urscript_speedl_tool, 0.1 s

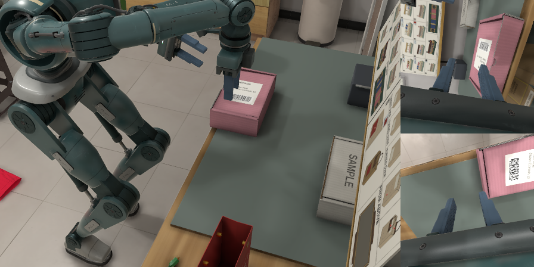R 76 670 907, 0 100 0, 34 0 94, 40. L 0 696 1093, 83 25 -50, -21 97 14, 40. Base. Camera 851, 0 67 75, 100 0 0

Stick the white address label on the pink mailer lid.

halt
